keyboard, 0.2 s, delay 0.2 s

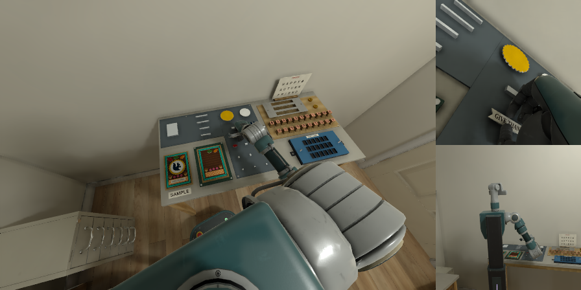R 105 661 430, -1 100 6, -20 -6 98, 3, tips 18 32 106, 19 56 108, 6 43 73, -10 40 65, -21 39 58. Base. Head -28 60. Camera 666, 0 87 49, 100 0 0

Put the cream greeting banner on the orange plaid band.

> r2 j1 x2 middle 0 0 -1 ring 0 1 -1 little 0 1 -2
